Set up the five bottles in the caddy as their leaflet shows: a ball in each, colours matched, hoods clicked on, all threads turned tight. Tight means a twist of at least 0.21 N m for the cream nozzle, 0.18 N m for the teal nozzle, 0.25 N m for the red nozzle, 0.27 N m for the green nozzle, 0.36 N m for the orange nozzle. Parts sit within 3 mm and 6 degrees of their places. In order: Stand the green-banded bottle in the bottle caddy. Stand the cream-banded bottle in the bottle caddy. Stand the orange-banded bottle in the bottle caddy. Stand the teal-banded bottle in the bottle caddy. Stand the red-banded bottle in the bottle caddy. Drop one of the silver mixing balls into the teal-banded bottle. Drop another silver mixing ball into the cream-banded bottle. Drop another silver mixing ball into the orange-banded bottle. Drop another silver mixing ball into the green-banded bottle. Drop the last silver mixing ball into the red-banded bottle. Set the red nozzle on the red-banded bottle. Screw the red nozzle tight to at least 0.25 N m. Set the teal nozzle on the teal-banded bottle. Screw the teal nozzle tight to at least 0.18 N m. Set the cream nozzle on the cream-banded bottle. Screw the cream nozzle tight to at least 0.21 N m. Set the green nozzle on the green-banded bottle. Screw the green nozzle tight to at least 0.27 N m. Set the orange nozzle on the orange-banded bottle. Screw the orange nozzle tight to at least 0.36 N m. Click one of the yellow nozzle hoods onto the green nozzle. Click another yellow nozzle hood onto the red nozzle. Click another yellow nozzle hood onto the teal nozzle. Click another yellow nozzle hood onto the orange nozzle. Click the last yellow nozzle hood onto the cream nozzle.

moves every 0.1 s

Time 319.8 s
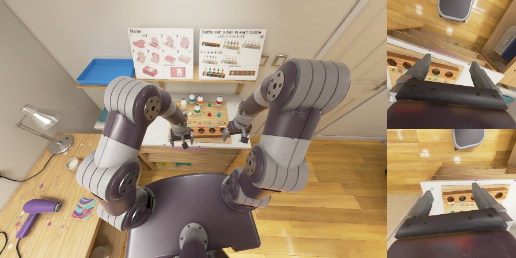C557 R554653334500600501401500487094e549539295 L485667333500600500401500487094e470551299

R499499499 L499499499
B503496498
B509487492
B516475485
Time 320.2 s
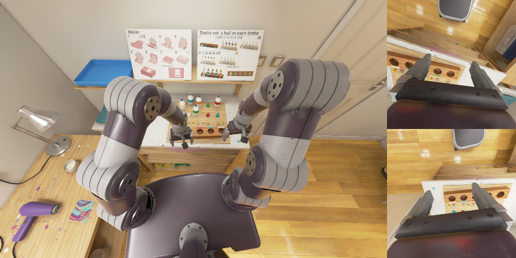C557 R555652335500600501401501487094e549539296 L486667333500600500401500487094e471551300

B524464478
B529456474
B531452471
B531452471
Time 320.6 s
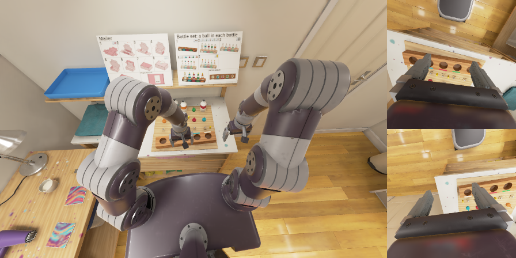C558 R554653334500600501401500487094e545539293 L485667332500600499401500487094e467551296

B528458475
B523466480
B515476485
L496499496 B507488493
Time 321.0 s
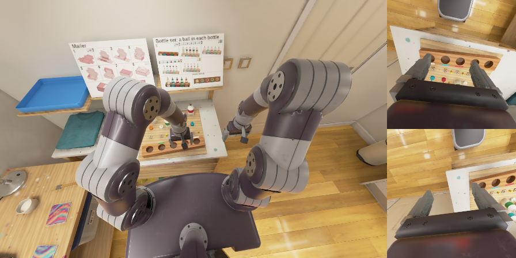C558 R553653333500600501401500487094e546538292 L484667331499600499401499487094e467550296

R497498496
hold
hold
hold
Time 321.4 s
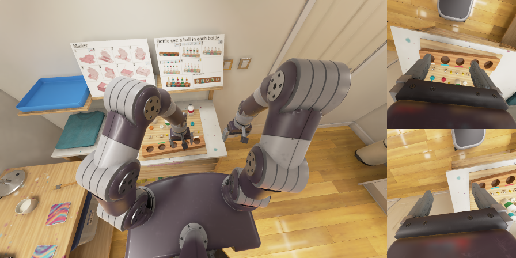C557 R555652335500600501401500487094e549539296 L485667333500600500401500487094e471551300

hold
hold
hold
hold
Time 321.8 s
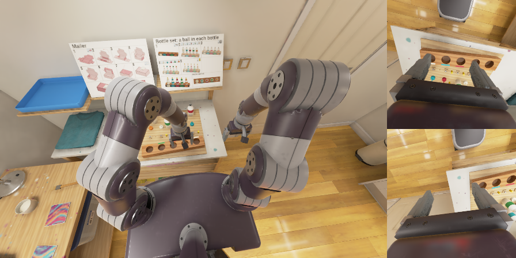C557 R554653334500600501401500487094e548539295 L485667332500600499401500487094e470551299

hold
R499502499e500503501 L499503499e500503501
R500509500e500510501 L500509500e500510501
R500517499e500517500 L500516500e500517500
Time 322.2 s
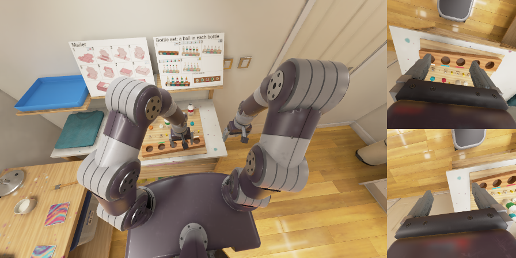C557 R555653335500600501401500487094e549538296 L485668333500600499401500487094e470550300

R500522499e500522502 L500522499e500522501
R499524499e501523504 L499525498e501524502
R499523499e500522503 L499524499e501523502
R499521498e500521500 L499520499e500521500
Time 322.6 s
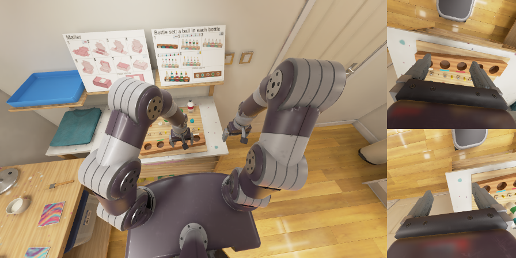C557 R555654335500600501401500487094e549538297 L485669333500600499401500487094e471551300

R499520498e500521499 L499519499e500520499
R499519498e500521499 L500519499e500520499
R499519499e500520499 L500519499e500520500
R500519499e500520500 L499519499e500520500
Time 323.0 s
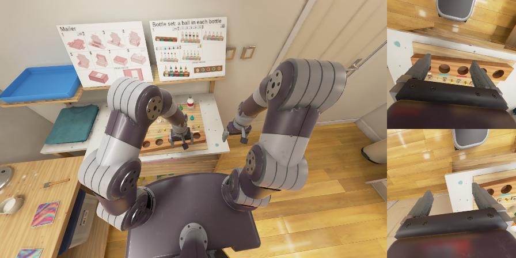C557 R554654335500600501401500487094e549538297 L485669333500600499401500487094e471551300

R500517499e500519498 L499517498e499519498
R499510499e499515494 L500510499e498514496
hold
L499500498
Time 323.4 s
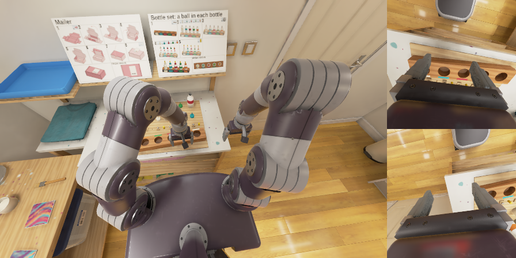C557 R554652335500600501401500487094e548539295 L485667333500600500401500487094e470551299

hold
hold
hold
L496494506500499500474
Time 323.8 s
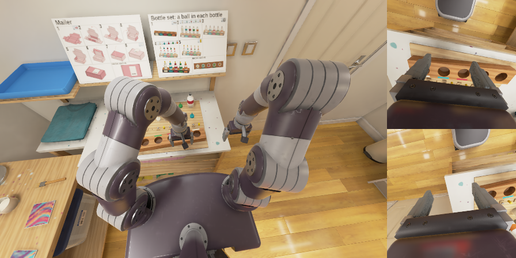C557 R554653335500600501401500487094e548539295 L485667333500600499401500487094e470551299

L491488516
L483491532501498500500
L477497546503498500500
L473502553506500501500
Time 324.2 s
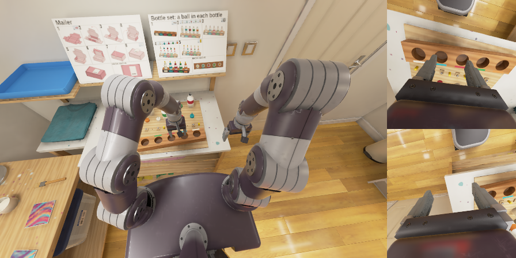C557 R554653335500600501401500487094e549539295 L477664349500600502401500484068e466553304

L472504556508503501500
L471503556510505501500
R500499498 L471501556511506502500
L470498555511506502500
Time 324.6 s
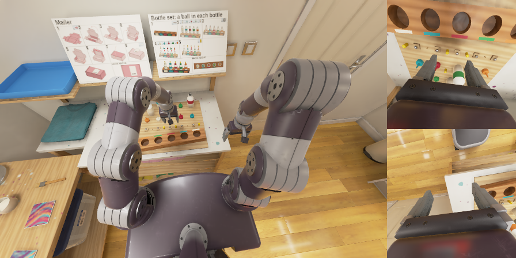C557 R555653334500600501401500487094e549539295 L465665374499599515400500492068e460560314

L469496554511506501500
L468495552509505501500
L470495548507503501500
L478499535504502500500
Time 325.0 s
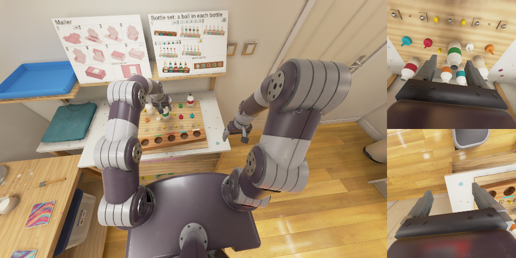C557 R555653334500600501401500487094e549539295 L452664395500597525400500498068e452569322

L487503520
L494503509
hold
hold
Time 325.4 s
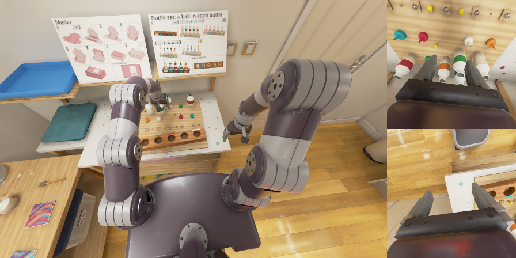C557 R555653334500600501401500487094e549539295 L449665399500597525400501499068e450574325

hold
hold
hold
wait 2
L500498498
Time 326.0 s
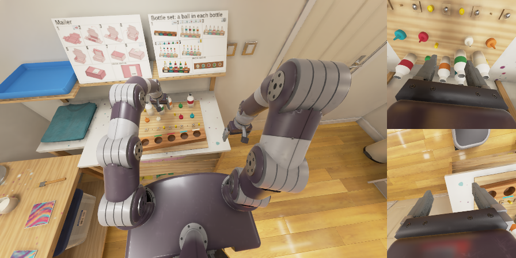C557 R555653334500600501401500487094e549539295 L449665399500597526400500499068e450574325

hold
hold
hold
L497491502504500501500
L492484507508499501500
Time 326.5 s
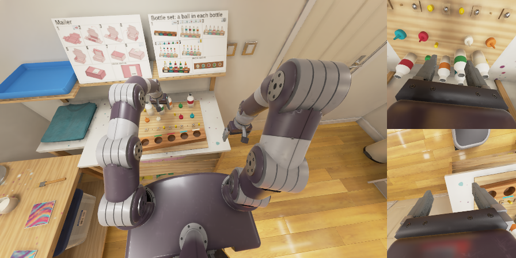C557 R555653334500600501401500487094e549539295 L449664399500596528400500499068e450572324

L481488517511497500500
L472498525512495500500
L476507523509496500500
L486511515504498500500
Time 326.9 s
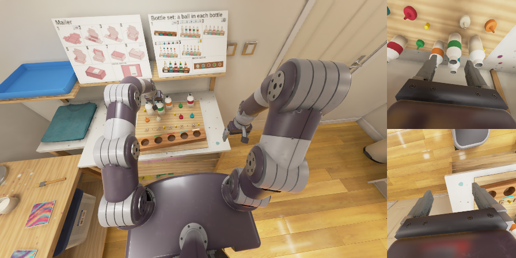C557 R555653334500600501401500487094e549539295 L440662409498591541400500493068e446575325

L494507507501499501500
hold
hold
hold
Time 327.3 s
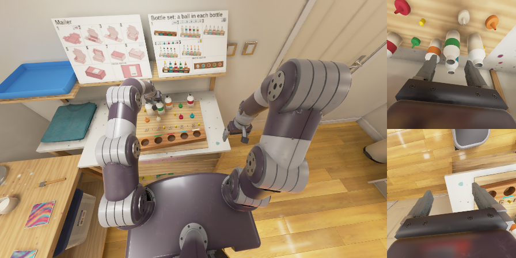C557 R555653334500600501401500487094e549539295 L438664411496591542400500493068e445577326

hold
hold
L500508502
L500517504
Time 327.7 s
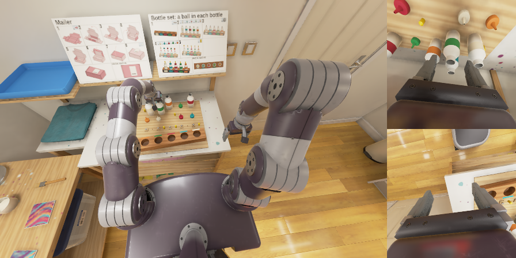C557 R555653334500600501401500487094e549539295 L438666411496591542400500493068e445579327

L500528507
L499534510
L499531509
L499524506
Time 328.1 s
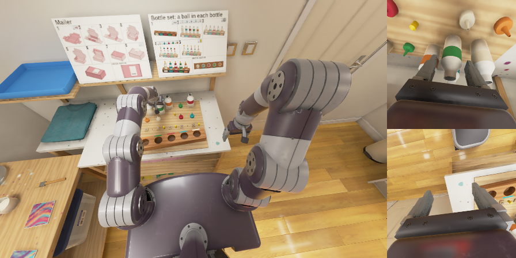C557 R555653334500600501401500487094e549539294 L438679415497591542400500493068e445591331

L500515503
L500508502
hold
hold
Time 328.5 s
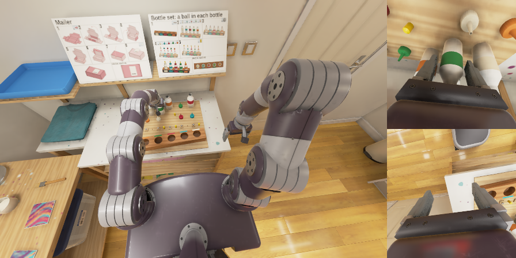C557 R555653334500600501401500487094e549539295 L438684417496591542400500493068e445597333

hold
hold
L500499499500500499472
hold
hold
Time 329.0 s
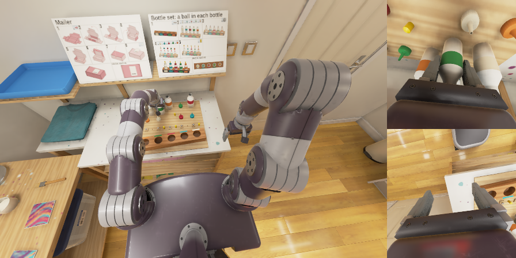C557 R555653334500600501401500487094e549539295 L438684417497591542400500493052e445597333

hold
L500493498
L500483496
L501471487
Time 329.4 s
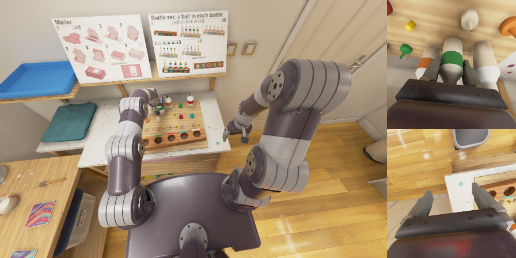C557 R555653334500600501401500487094e549539294 L438681416497591542400500493052e445593332

L503462473
L505466458
L506479446
L506491439
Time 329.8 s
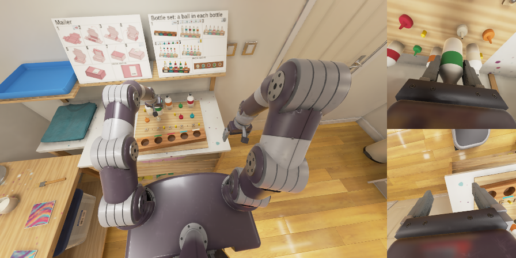C557 R555653334500600501401500487094e549539295 L440668400497590543400500493052e446571322

L506499438
L506502438
Re500500499 L505503436499501500500e502474479
Re500500498 L504502437e501476481
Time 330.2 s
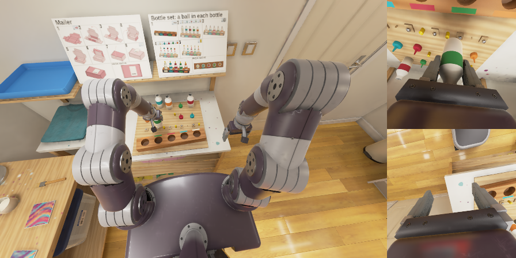C557 R555653334500600501401500487094e549539295 L443668373497590543400500493052e447558310

L503500440e501482479
L502502449e501489482
L501505465499499500500e500496491
L500505481e500500498
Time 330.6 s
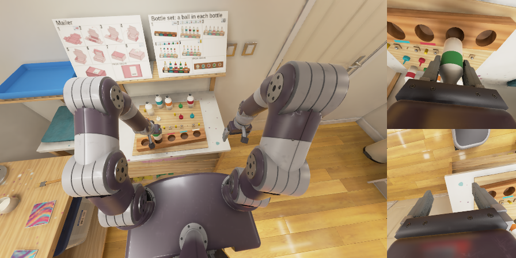C557 R555653335500600501401500487094e549539295 L444669353497590543400500493052e447552304

L500503492e500501500
Le500501501
hold
hold
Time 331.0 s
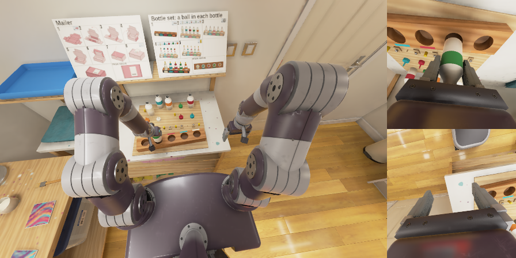C557 R555653334500600501401500487094e549540295 L444670350497591542400500493052e448553303

hold
L500508498
L500518498499500500500
L500523499
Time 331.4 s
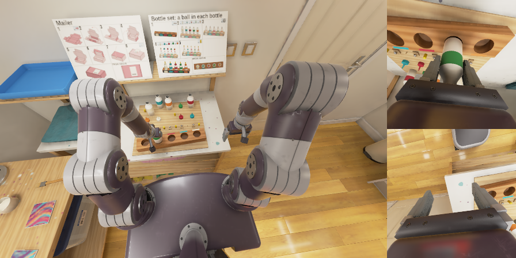C557 R555653335500600501401500487094e549540295 L444674350497591542400500493052e447556306

L500524499
L500517499
L500508498
L500502498
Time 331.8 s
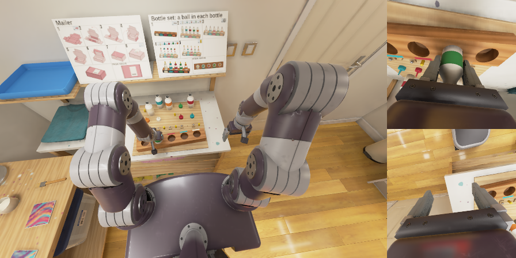C557 R555653334500600501401500487094e549539294 L444682350497591542400500493052e447562311

hold
hold
hold
L500500499500500500516
hold
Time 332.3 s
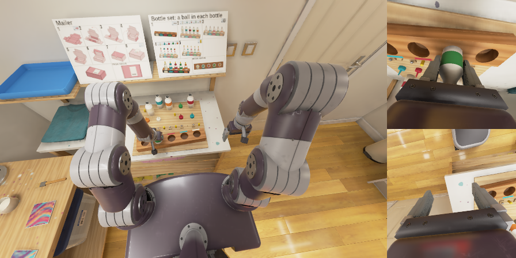C557 R555653335500600501401500487094e549540295 L444682350497591542400500493063e447562311

hold
hold
L499497498
L500487496
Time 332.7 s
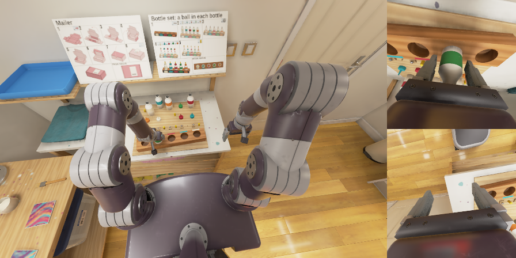C557 R555653334500600501401500487094e549539295 L444682350497591542400500493068e447562311

L500473495
L499457500
L498449510
L496462532500499500500
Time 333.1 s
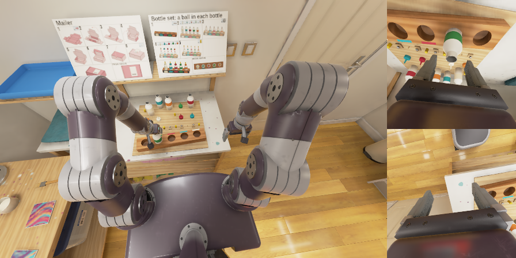C557 R555653335500600501401500487094e549540295 L443663353497591542400500492068e448549300

L492482553
L486495564500498500500
L481500565500497500500
L475501562501496500500
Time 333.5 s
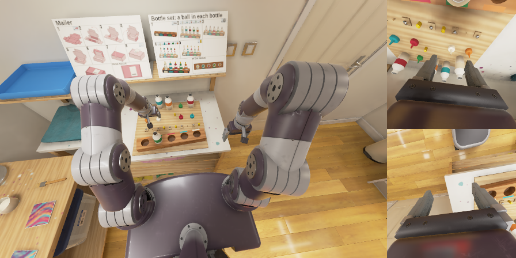C557 R555653334500600501401500487094e549540294 L437662380495591541401500489068e445555309

L470501558502495500500
L466501555502495500500
L466503552501495500500
L473506539501496501500
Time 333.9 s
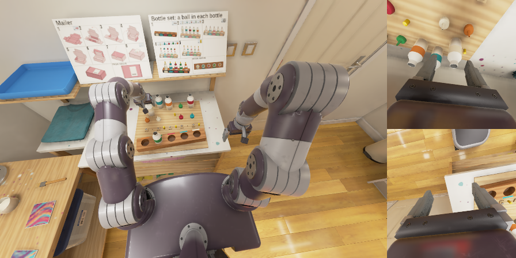C557 R555653334500600501401500487094e549539294 L423663404493591540402501482068e439571322

L483507524
L492504511502499501500
hold
hold
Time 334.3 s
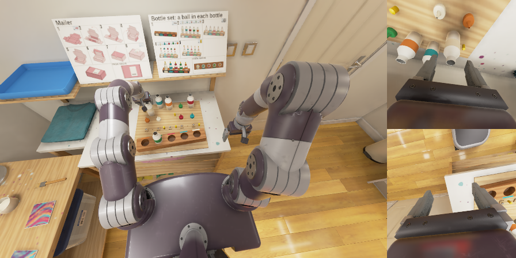C557 R555653334500600501401500487094e549539294 L420665408492591541402500480068e437578326

hold
hold
L499508502
L499517505
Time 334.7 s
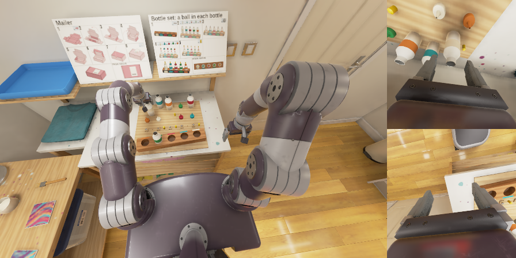C557 R555653334500600501401500487094e549539294 L420668409492591541402500480068e437579326

L498527508
L498533510
L498531509
L498524507
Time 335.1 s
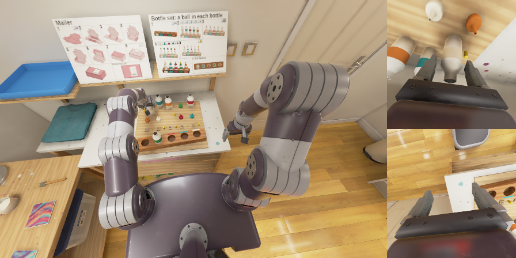C557 R555653334500600501401500487094e549539294 L419681413492591541402500480068e436592330

L499515504
L500508501
hold
L500500499
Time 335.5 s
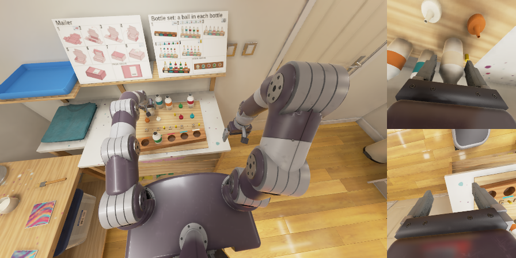C557 R555653334500600501401500487094e549539294 L419685414492591541402500480068e436597332

hold
hold
L500499499500500500472
hold
hold
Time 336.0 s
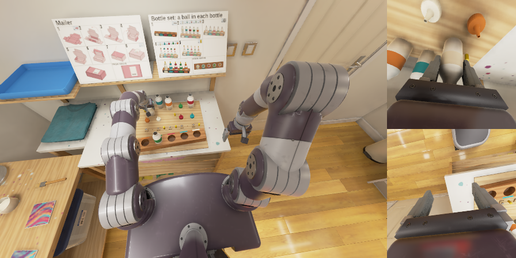C557 R555653334500600501401500487094e549539294 L419685414492591541402500480052e436597332

hold
L501497498
L502487497
L507476495500501499500
L521467488500504499500
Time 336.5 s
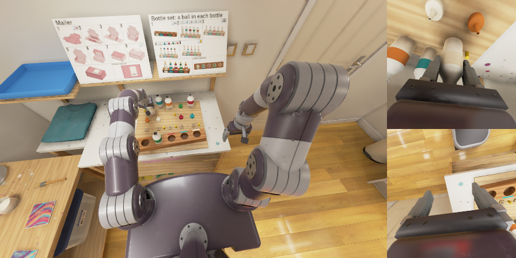C557 R555653334500600501401500487094e549539294 L420680413492591542402500481052e437592330

L537465479500506500500
L548473472499508500500
L555485468499510500500
L558494467499511500500
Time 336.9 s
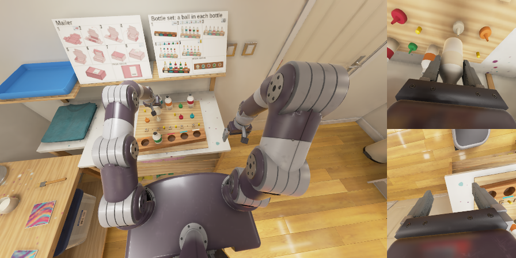C557 R555653334500600501401500487094e549539294 L439669403497590543400500492052e446573324

L557498467499511500500
L558500466499512499500
L558500465499513499500
L558499465499514500500
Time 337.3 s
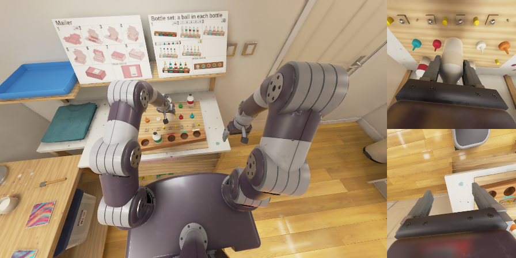C557 R555653334500600501401500487094e549539294 L464668389504590543400500510052e457565317

L558499464499514500500
L558500464500514499500
L558500463500515499500
L557501464499515500500
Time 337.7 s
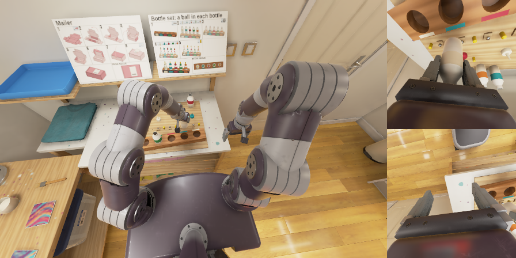C557 R555653334500600501401500487094e548539295 L489668374513590541405500531052e469561311

L554502466499514500500
L542503474500511500500
L528504482500507500500
L515503490
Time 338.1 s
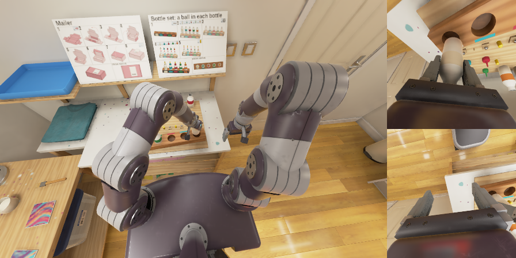C557 R554653335500600501401500487094e548540295 L506670363519591538411500546052e477561307

L505500495500501500500
hold
hold
hold
